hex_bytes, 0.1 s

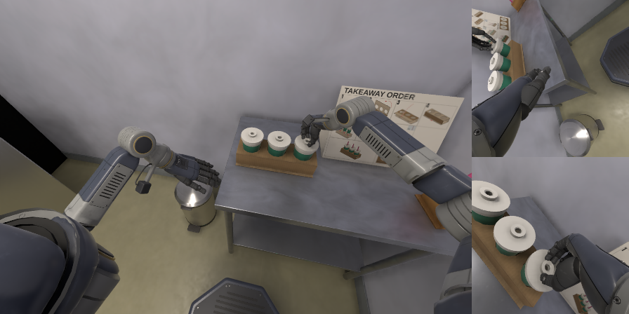R 270 502 507, 0 100 0, -16 0 99, 27, tips 15 23 125, 21 64 126, 4 65 126, -12 58 122, -28 59 110. L -165 547 339, -19 97 15, -98 -19 -4, 29, tips 56 -104 74, 27 -143 97, 5 -153 101, -18 -145 97, -40 -123 85. Base. Camera 647, 0 77 64, 100 0 0

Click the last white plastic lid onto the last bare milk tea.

7F57F4742800800800A998007E88018008178018008168018008138008008138008068007FB800800800B18800800800800800800800800800800800800800800800800800800
